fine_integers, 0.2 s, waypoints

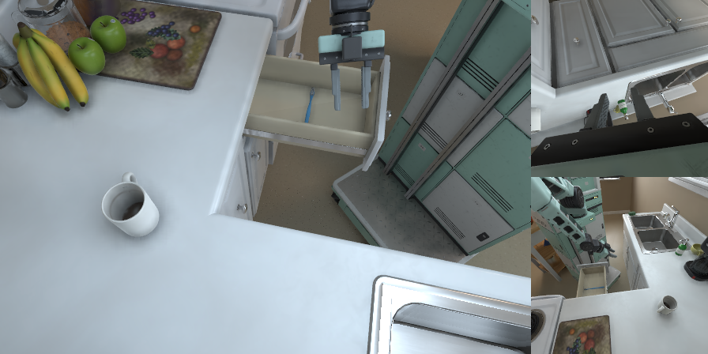R 559 -135 326, 31 65 -70, -81 56 15, 39. Camera 916 135 861, -23 -38 -90, -84 54 -1
55933,-13493,32618,-10670,21934,6375,3914

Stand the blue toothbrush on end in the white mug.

53922,-18409,29407,-10717,22654,5319,3914
